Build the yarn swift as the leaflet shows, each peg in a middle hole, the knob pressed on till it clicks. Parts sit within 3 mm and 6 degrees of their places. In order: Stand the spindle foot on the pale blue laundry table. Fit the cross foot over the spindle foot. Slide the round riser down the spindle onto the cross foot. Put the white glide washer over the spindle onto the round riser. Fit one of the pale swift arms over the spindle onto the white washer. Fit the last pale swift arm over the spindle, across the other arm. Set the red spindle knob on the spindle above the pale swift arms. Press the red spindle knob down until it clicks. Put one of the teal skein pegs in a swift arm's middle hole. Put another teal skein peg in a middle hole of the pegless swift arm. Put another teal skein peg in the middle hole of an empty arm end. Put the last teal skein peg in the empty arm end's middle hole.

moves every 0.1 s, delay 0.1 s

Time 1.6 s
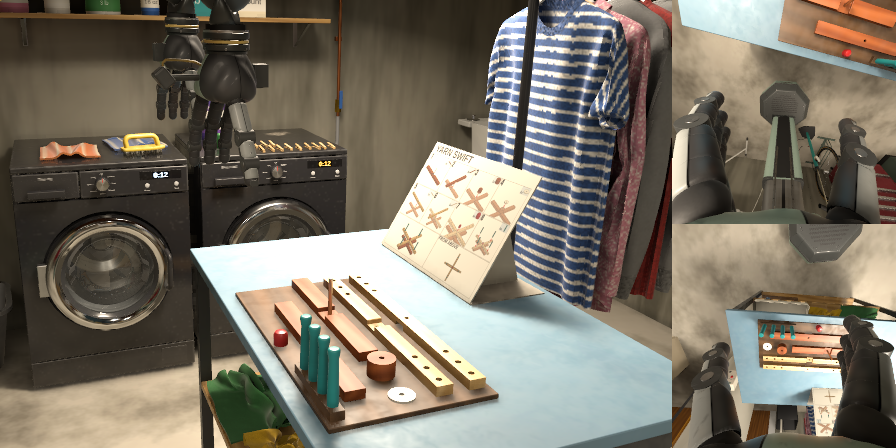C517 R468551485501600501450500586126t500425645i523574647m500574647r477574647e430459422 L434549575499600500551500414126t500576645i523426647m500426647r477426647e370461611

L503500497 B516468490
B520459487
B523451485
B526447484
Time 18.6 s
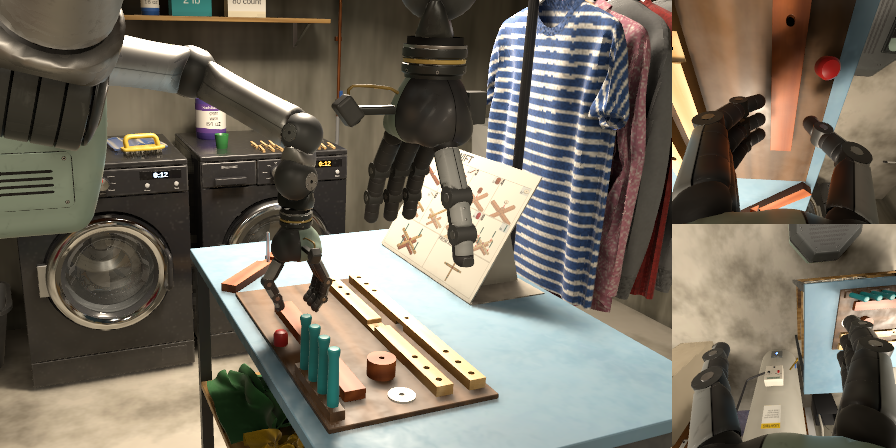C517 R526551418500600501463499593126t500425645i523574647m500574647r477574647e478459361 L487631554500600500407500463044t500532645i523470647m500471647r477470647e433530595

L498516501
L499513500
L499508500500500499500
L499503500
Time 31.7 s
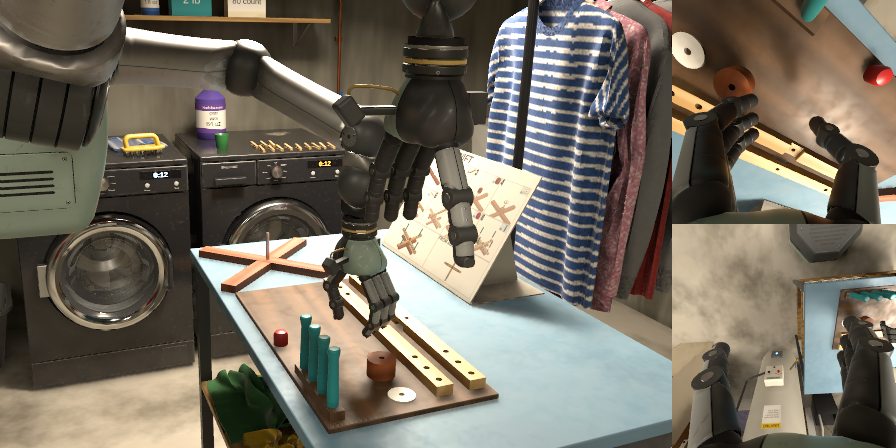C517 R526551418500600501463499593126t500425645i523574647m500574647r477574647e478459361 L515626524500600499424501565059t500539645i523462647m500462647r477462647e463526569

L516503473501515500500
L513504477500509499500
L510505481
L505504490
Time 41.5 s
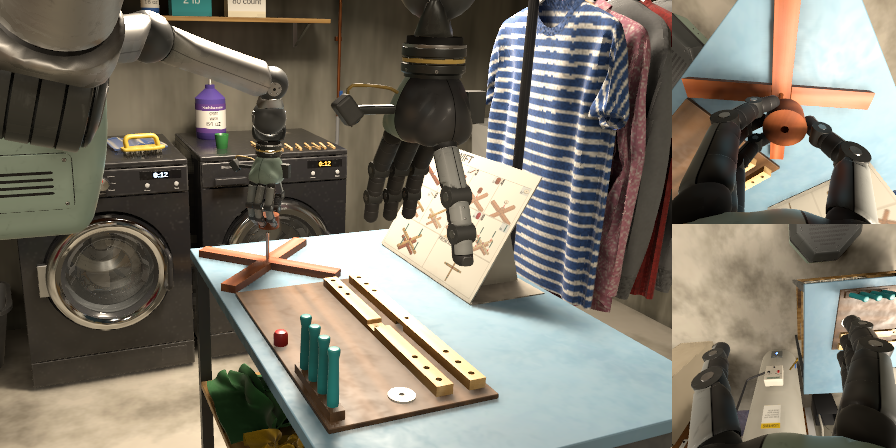C517 R525551418500600501463500593126t500425645i523574647m500574647r477574647e478459361 L466617642499600500539500592039t500530644i523486647m500473647r477485647e411514604

L498503495
L499504497
L499505499
L499505499
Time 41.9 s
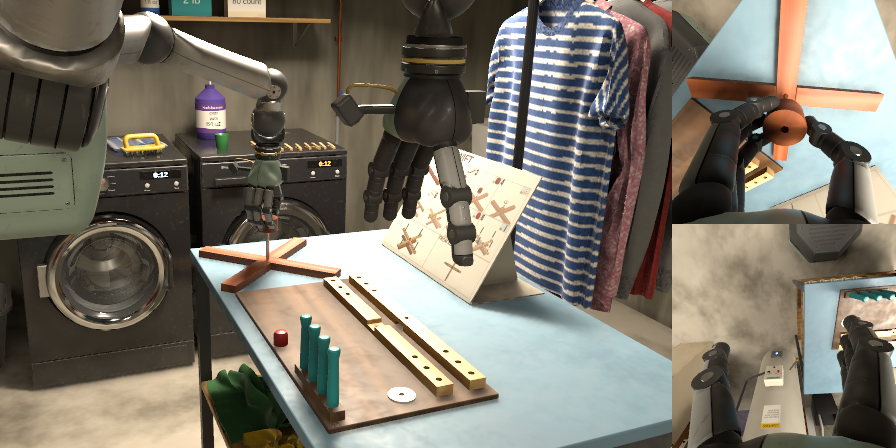C517 R525551418500600501463500593126t500425645i523574647m500574647r477574647e478459361 L466618641498600498539503592039t500530644i523486647m500473647r477485647e411515604

L499504499
L499503499500500500500
hold
hold
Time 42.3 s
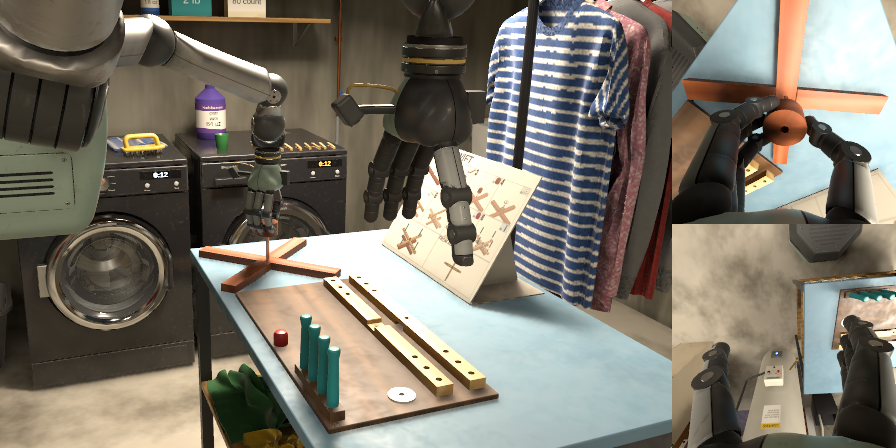C517 R525551418500600501463500593126t500425645i523574647m500574647r477574647e478459361 L466621641498600497539503592039t500530644i523486647m500473647r477485647e411516604

hold
L499506499
L499514499
L500519499
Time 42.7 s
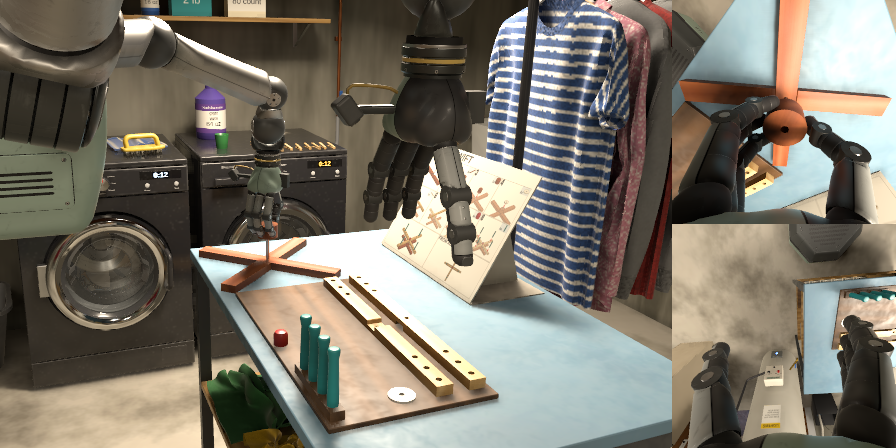C517 R525551418501600501463500593126t500425645i523574647m500574647r477574647e478459361 L466623641498600497539503592039t500530644i523486647m500473647r477485647e412517604

L500521499
L499521499
L499519499
L500513499
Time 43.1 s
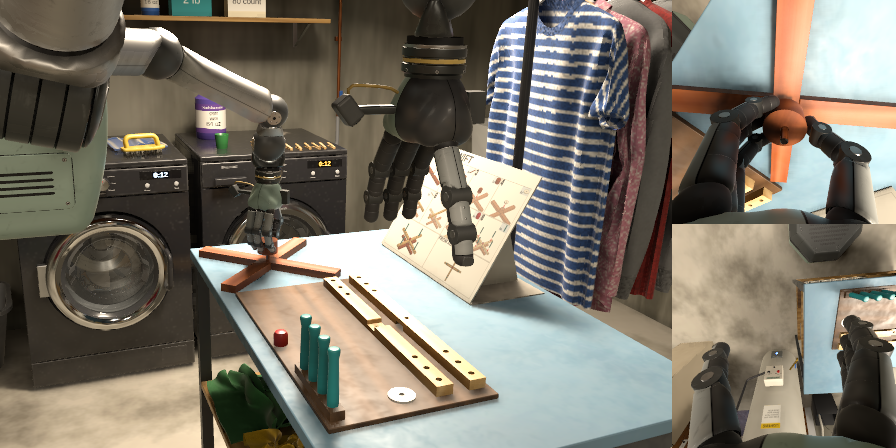C517 R526551418500600501463500593126t500425645i523574647m500574647r477574647e478459361 L466633641498600497539503592039t500530644i523486647m500473647r477485647e415522603

L499508498t500475492i500517493m500514496r500514494
L499503499
hold
hold
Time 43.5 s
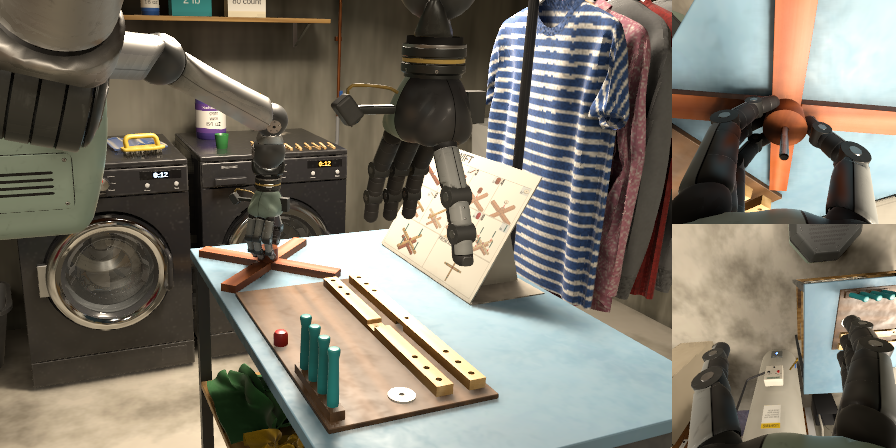C517 R525551418501600501463500593126t500425645i523574647m500574647r477574647e478459361 L466636641498600497539503592039t500530645i523486647m500474646r477485647e416525602

Lt500480495i500514495m500511497r500511496
Lt500484496i500507497m500509497r500505498
Lt500491500i500498501m500502500r500497501
Lt500510505i500476505m500485504r500470505
Lt500532504i500436497m500464503r500430494
Lt500541501i500425487m500458500r500422484
Lt500538496m500469497r500445482
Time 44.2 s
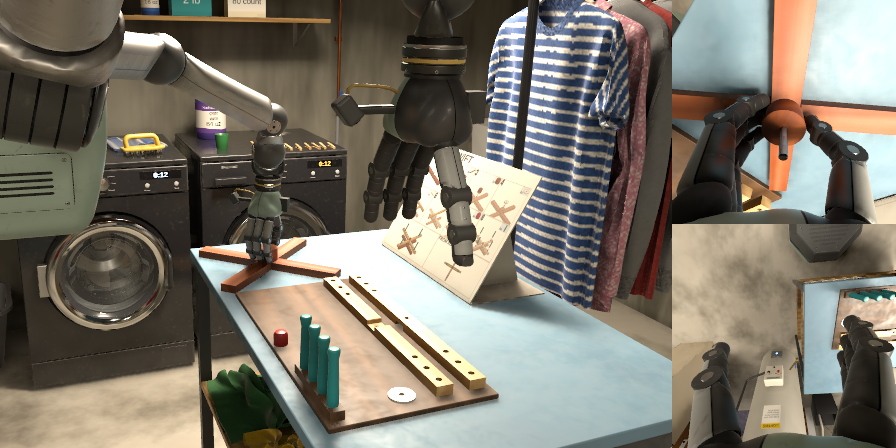C517 R525551418500600501463500593126t500425645i523574647m500574647r477574647e478459361 L466636641498600498539503592060t500537649i523464652m500460650r477458652e416525602

Lm500482496r500475486
Lt500513496i500487491r500490492
Lt500505498i500489491r500492493
L500497499t500501499i500491493m500501499r500494495
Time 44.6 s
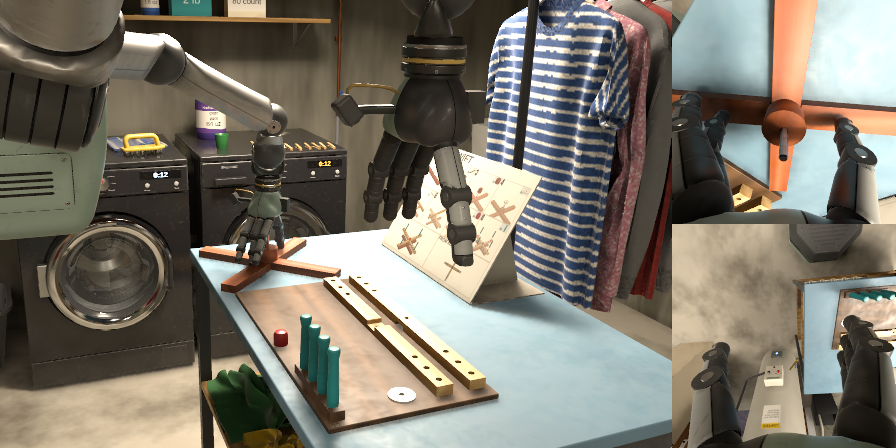C517 R525551418500600501463500593126t500425645i523574647m500574647r477574647e478459361 L466636641498600497539503592126t500573646i523406636m500428647r477403634e416525602

L500489498t500496500m500505500
L501479495t500493500m500508500
L506471483t500490500m500510500
L513470469t500490499m500511499
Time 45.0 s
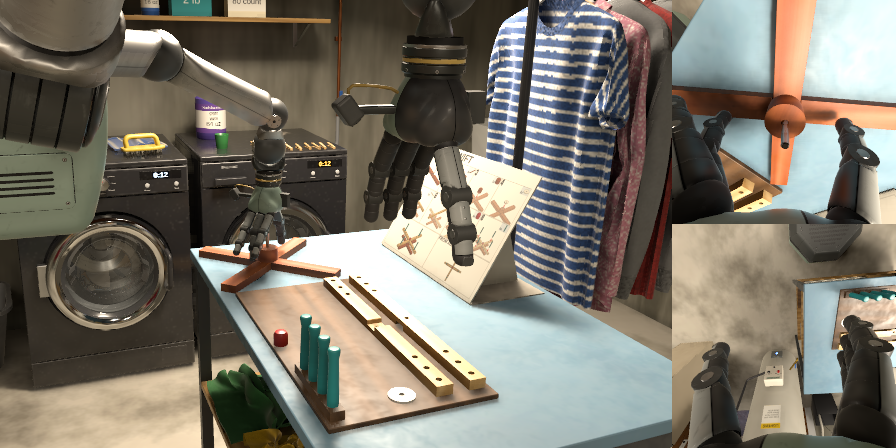C517 R526551418500600501463500593126t500425645i523574647m500574647r477574647e478459361 L466632640498600497539503592121t500571646i523397629m500432647r477397629e414522603

L518477460t500491499m500511499
L521485455t500493499m500511499
L522491452t500494500m500510500e510493499
L522494452t500494500m500511500
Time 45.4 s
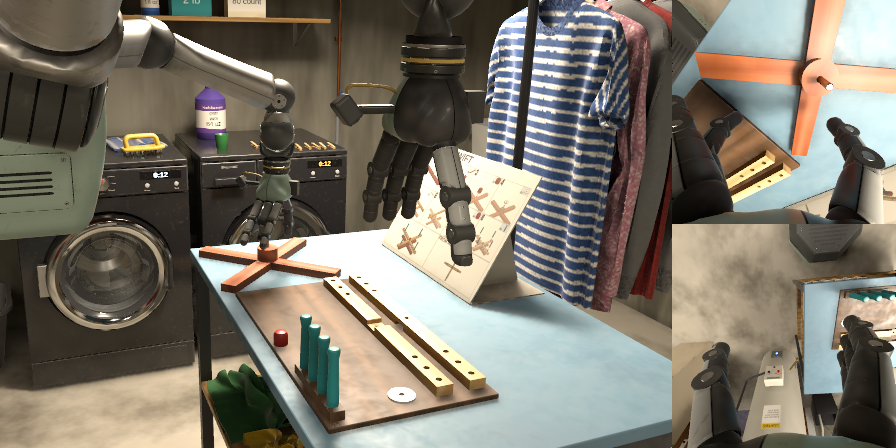C517 R525551418501600501463500593126t500425645i523574647m500574647r477574647e478459361 L473622624499600498539502592097t500560645i523397629m500445646r477397629e411517604

L522495452t500493500m500511496
L521496451500500500500t500491500m500512491
L522496452t500491500m500512487
L522496452t500491498m500504493
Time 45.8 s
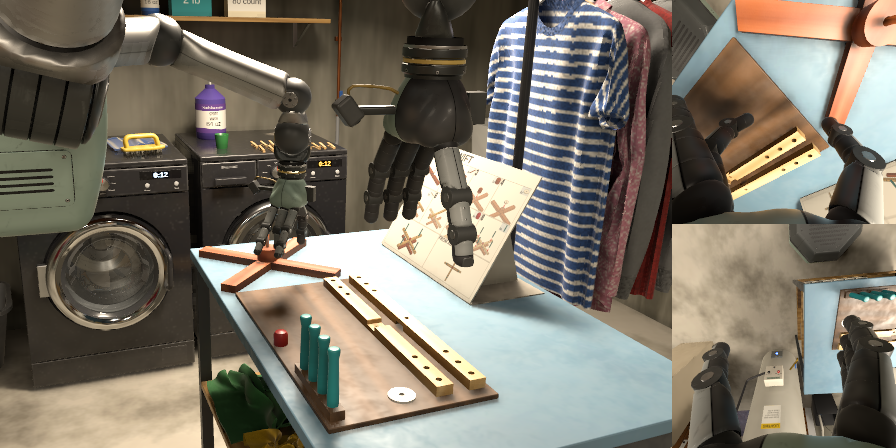C517 R526551418500600501463500593126t500425645i523574647m500574647r477574647e479459361 L482620603498600498539502592076t500553645i523397629m500460643r477397629e417516603

L521496452t500491495m500503494e527498490
L522496452t500491492m500501497e530497489
L522496452t500491489
L521496453t500495493
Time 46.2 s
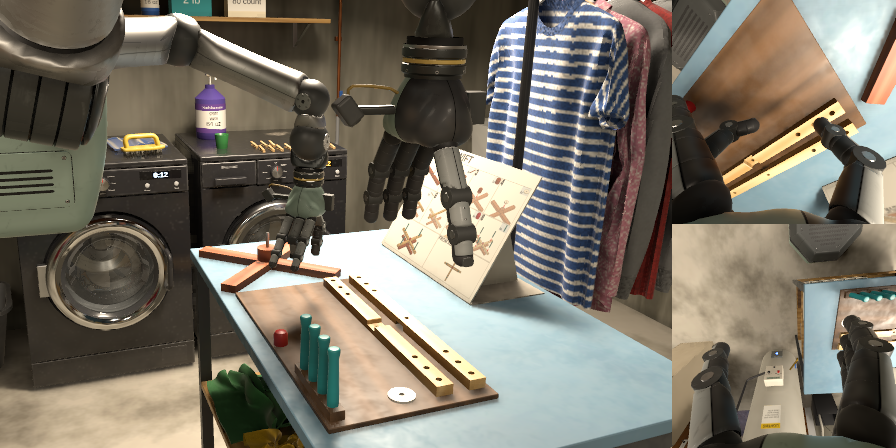C517 R526551418500600501463500593126t500425645i523574647m500574647r477574647e478459361 L493619578498600498539502592057t500541640i523397629m500467633r477397629e431516597

L521496453500500499500t500497494
L522496451t500498496
L521496452t500498498m500502499
Re502500501 L521496453t500497502i500502502m500508497r500503503e536493473
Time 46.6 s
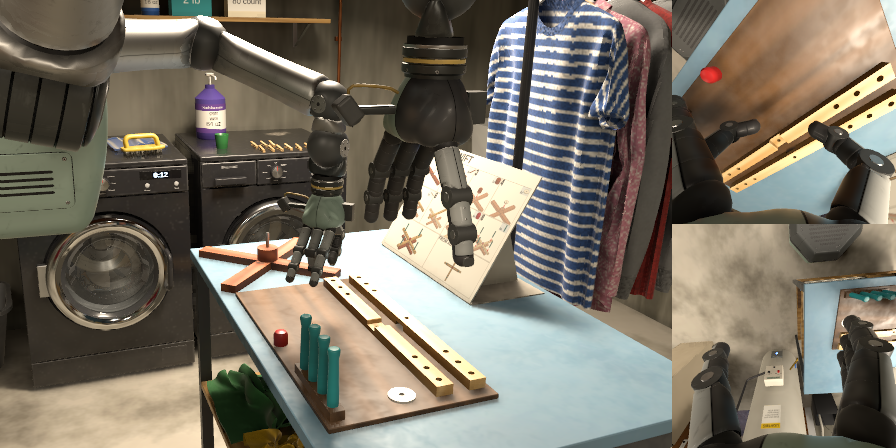C517 R526551418501600501463500593126t500425645i523574647m500574647r477574647e478459361 L501617560499600499539502592051t500536632i523397629m500467632r477397629e441517591

L522496452t500500499i500500499m500499500r500501500e537488470
L522495453t500500499m500498501e534494469
L521496453i500499499r500499499
L520496452i500496497
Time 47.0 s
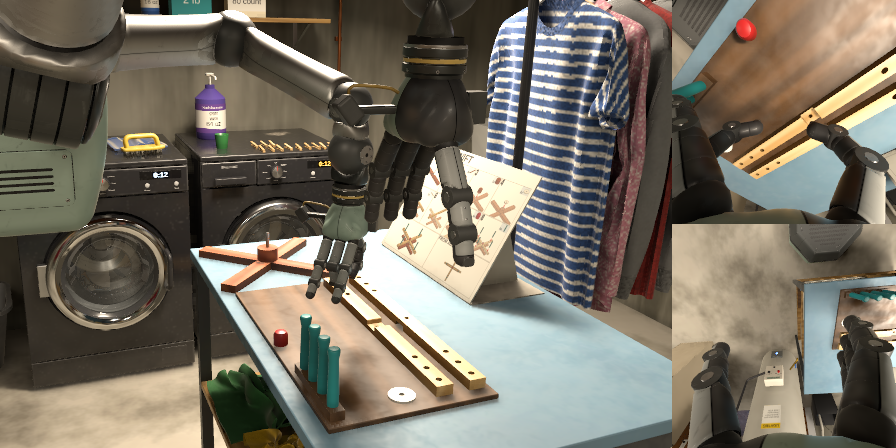C517 R526551418500600501463499593126t500425645i523574647m500574647r477574647e479459360 L510616539499600499539502592048t500534631i523400631m500469631r477400632e456514578

L520496452i500496496r500497498e529496462
L521496454i500498498r500497497e528491458
L521497453e526497454
L521500453501500500500
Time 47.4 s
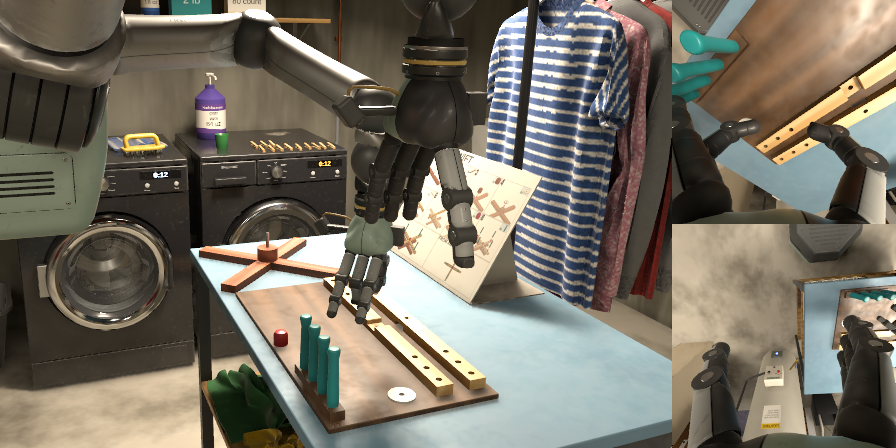C517 R526551418500600501463499593126t500425645i523574647m500574647r477574647e478459360 L519615518498600499539502592050t500535631i523397629m500467632r477399631e468512561

L520508455
L518516458500500499500
L513529467
L509536479
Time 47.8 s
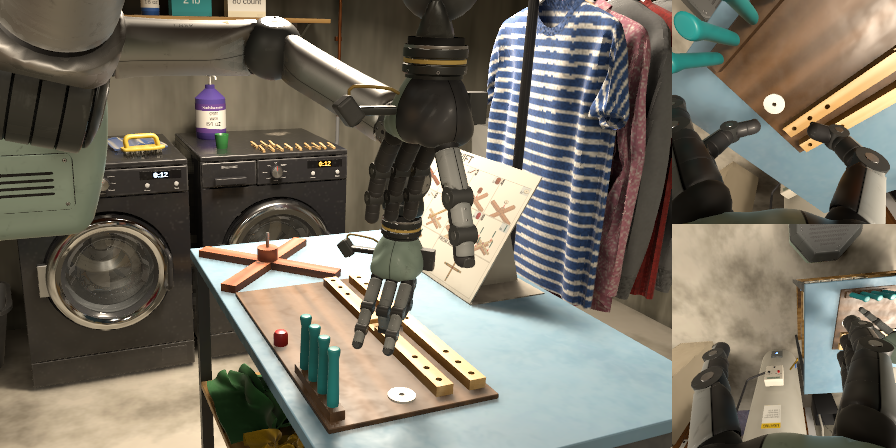C517 R526551418500600501463499593126t500425645i523574647m500574647r477574647e478459361 L528618497498600500539501592050t500535631i523397629m500467632r477397629e477517540

L504533491
L500524498
L499513501
hold
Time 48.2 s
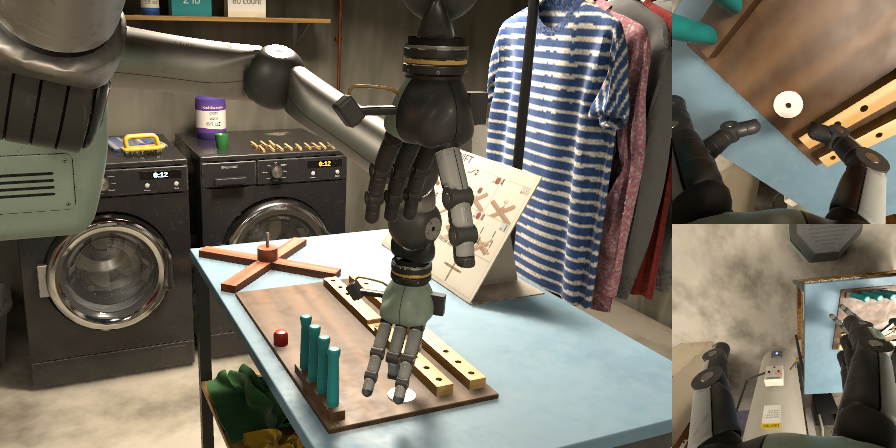C517 R526551418500600501463499593126t500425645i523574647m500574647r477574647e478459361 L531632491498600500539501592050t500535631i523397629m500467632r477397629e478527530

hold
hold
hold
L498499501
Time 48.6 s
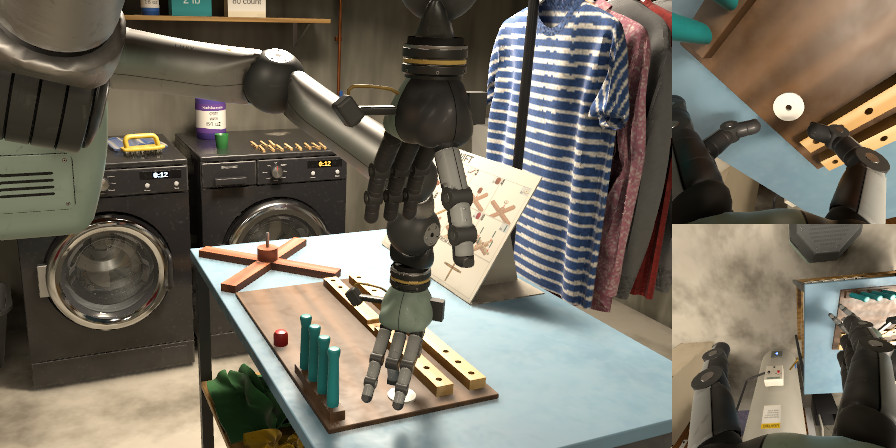C517 R526551418500600501463499593126t500425645i523574647m500574647r477574647e478459361 L531633491499600500539501592050t500535631i523397629m500467632r477397629e478527530

L497499502
hold
hold
hold
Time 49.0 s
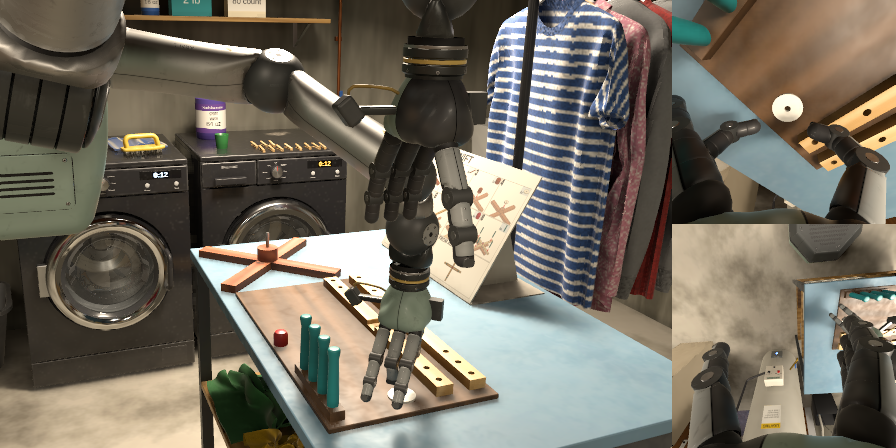C517 R526551418500600501463499593126t500425645i523574647m500574647r477574647e478459361 L531633491499600500539501592050t500535631i523397629m500467632r477397629e478527531

L499506502
L499514504
L499520504
L499521503
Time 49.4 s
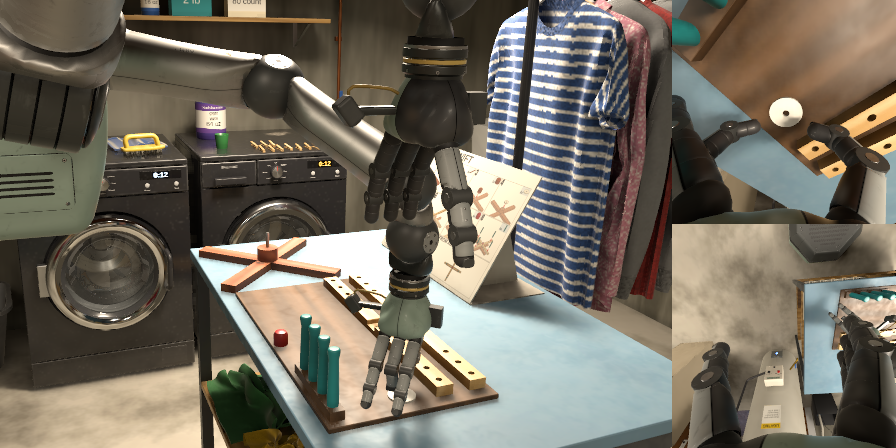C517 R526551418500600501463499593126t500425645i523574647m500574647r477574647e478459361 L531638492499600500539501592050t500535631i523397629m500467632r477397629e478529530

L498517502
L498509501
L498504500
hold
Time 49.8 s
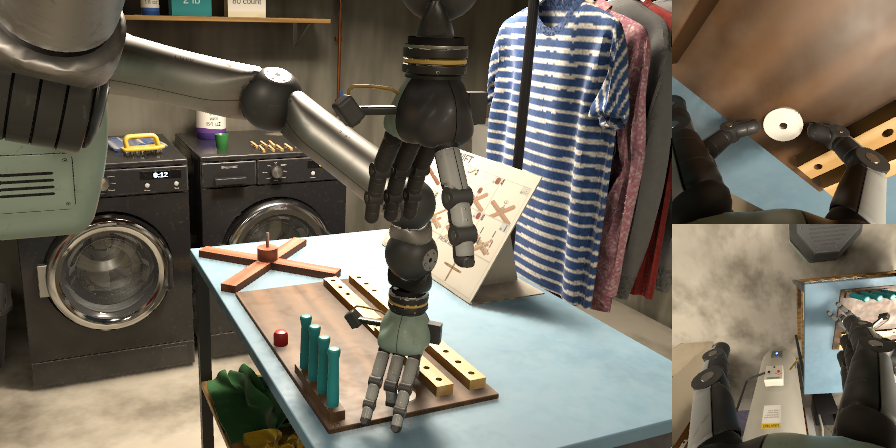C517 R526551418500600501463499593126t500425645i523574647m500574647r477574647e478459361 L531644493499600500539501592050t500534630i523397629m500467632r477397629e477534528

hold
hold
Lt500497499m500503499
Lt500495499m500505499
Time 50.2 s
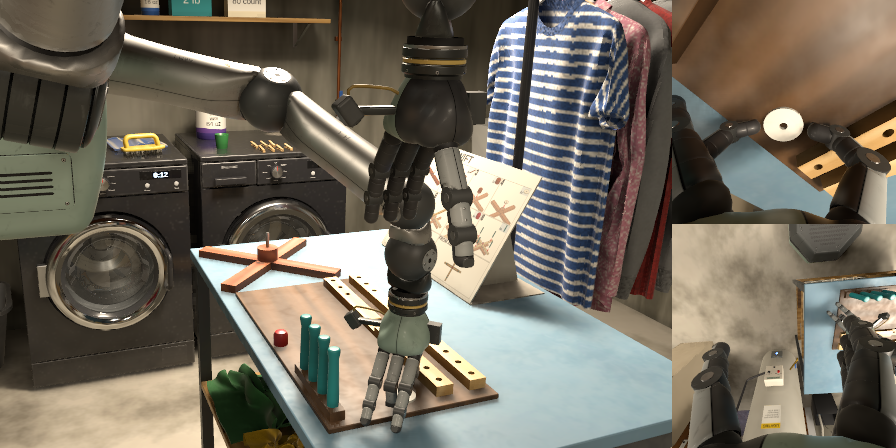C517 R526551418500600501463499593126t500425645i523574647m500574647r477574647e478459361 L531644493499600500539500592050t500535630i523397629m500467631r477397629e477534528

hold
Lm500505500
Lt500496500m500505500
Lt500494500
Lt500499500m500500501
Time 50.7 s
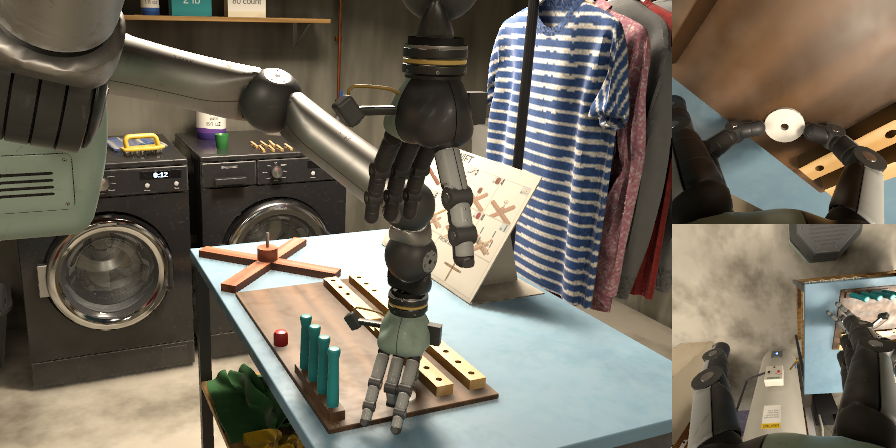C517 R526551418500600501463499593126t500425645i523574647m500574647r477574647e478459361 L531644492499600500539501592039t500530629i523397629m500473630r477397629e477535528

Lt500497499i500501501m500503499r500502502
Li500505504m500505498r500505504
Lt500497499i500506505m500506498r500506505
L498498501i500506505r500506505
L498495501i500506505m500505499r500506504
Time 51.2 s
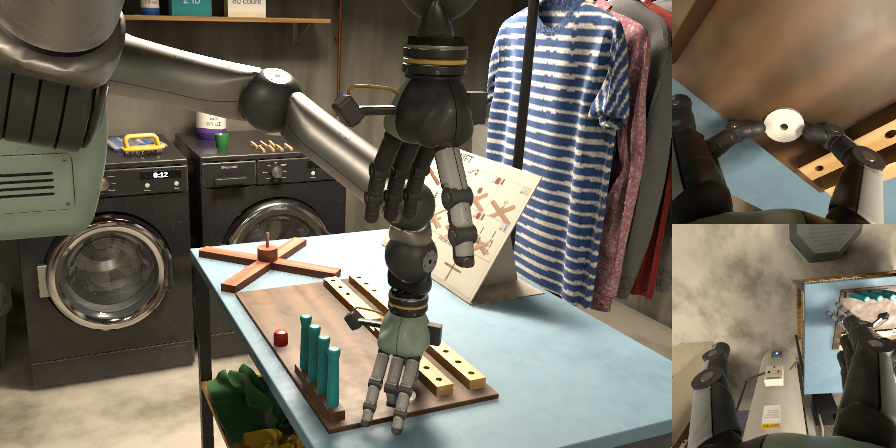C517 R526551418500600501463499593126t500425645i523574647m500574647r477574647e478459361 L531644493499600500539501592038t500529628i523402633m500473630r477402633e477535528

L499490501i500506504m500505499r500506504
L499485500t500496499m500506499r500506504
L498476500t500495499i500504502m500507498r500504503
L498462501t500494498i500505503m500508497r500504503
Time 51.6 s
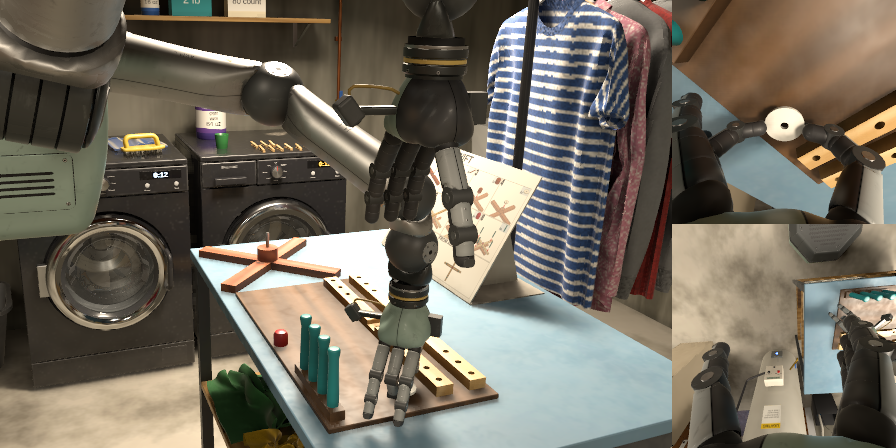C517 R526551418500600501463499593126t500425645i523574647m500574647r477574647e478459361 L531639492499600500539501592037t500529629i523409638m500474630r477409637e478532529

L496454506t500493498i500506504m500509497r500506504
L492452514m500510496r500507504
L487459526t500492497i500506504m500511496r500506504
L482470538i500506503r500506503e487476539
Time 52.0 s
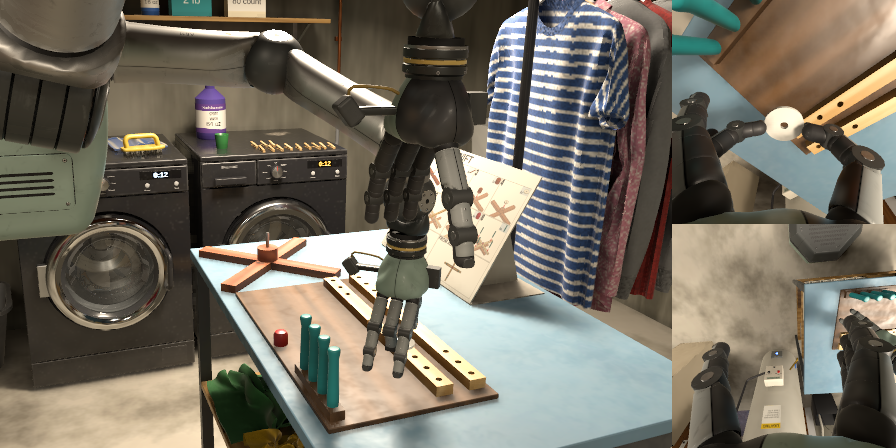C517 R526551418500600501463499593126t500425645i523574647m500574647r477574647e478459361 L529620497499600500539500592037t500528629i523414641m500474631r477415642e477521538

L478483545e484477539
L476492548e481481539
L476498549i500503501r500503501
L476501549
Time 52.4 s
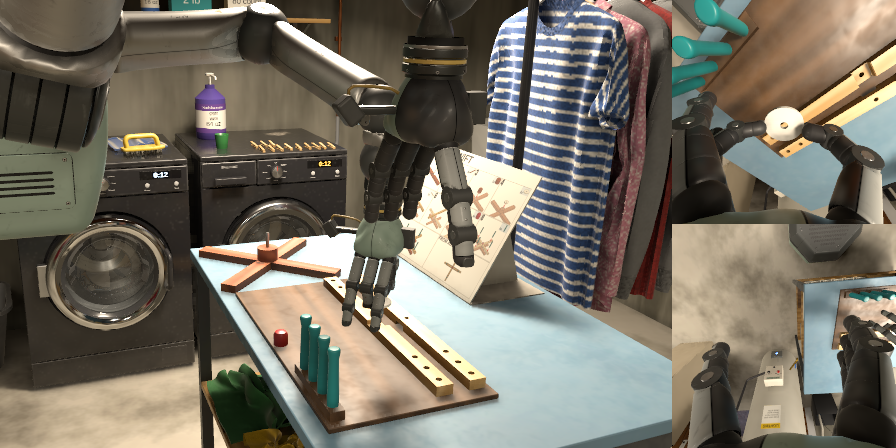C517 R526551418500600501463499593126t500425645i523574647m500574647r477574647e478459361 L520614517499600500539501592037t500528629i523420644m500474631r477420644e470510557

L476502549
L476502549
L476502549
L476502549
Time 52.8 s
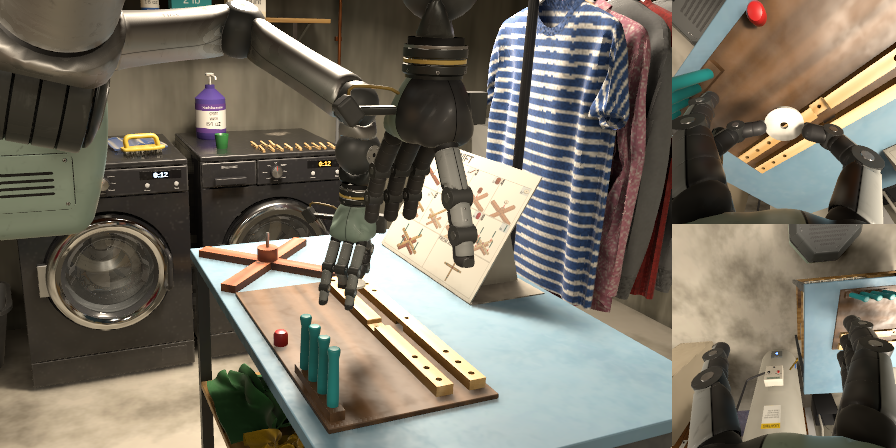C517 R526551418500600501463499593126t500425645i523574647m500574647r477574647e478459360 L511615538499600499539501592037t500528629i523422644m500474631r477422645e459509575

L476502549
L476501549
L476501549501500500500
L476502549
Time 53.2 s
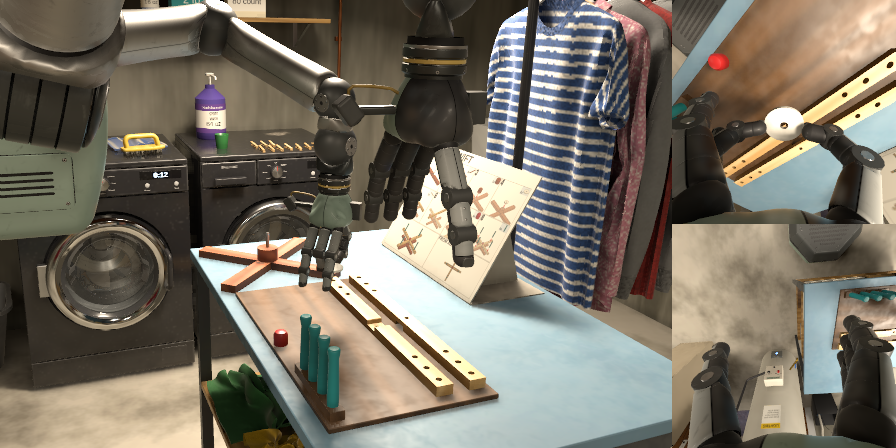C517 R526551418500600501463499593126t500425645i523574647m500574647r477574647e478459360 L502616560499600499539501592037t500528629i523422644m500474631r477422645e445509588

L476502548
L476502548e473499514
L476502549e474498512
L477501548
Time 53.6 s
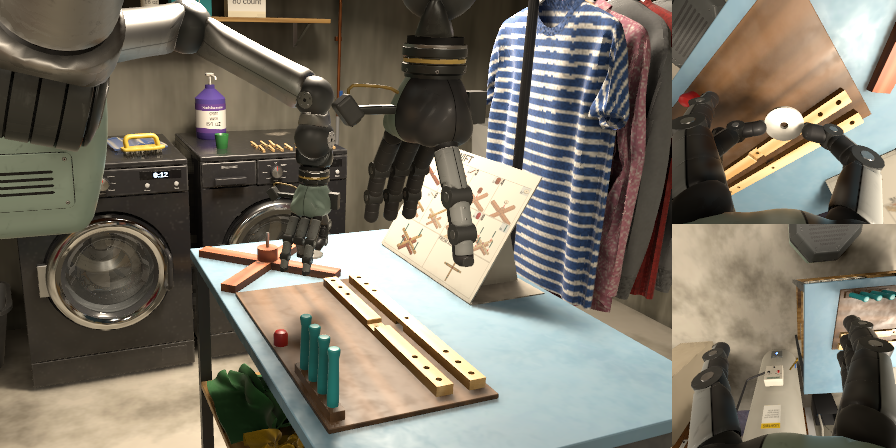C517 R526551418500600501463499593126t500425645i523574647m500574647r477574647e478459360 L492617582499600500539501592037t500528629i523422644m500474631r477422645e431509597

L476502548
L476501548
L476501548
L476501548e483509505
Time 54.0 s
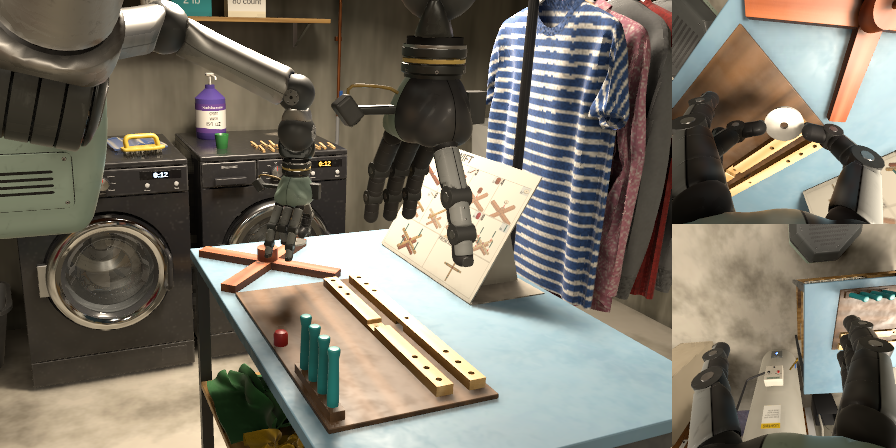C517 R525551418500600501463499593126t500425645i523574647m500574647r477574647e478459360 L483618604499600500539501592037t500528629i523422644m500474631r477422645e419510602

L476502548e485512504
L476502548
L476502548
L477503546
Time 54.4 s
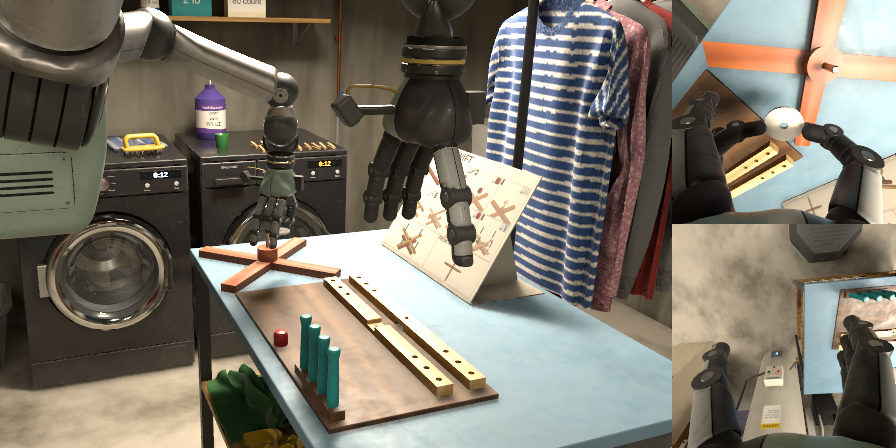C517 R525551418500600501463499593126t500425645i523574647m500574647r477574647e478459360 L474619626499600499539501592037t500528629i523422644m500474631r477422645e412513604

L479505539501500501500e503511501
L486505528e507509499
L491504516e506506499
Le503503499
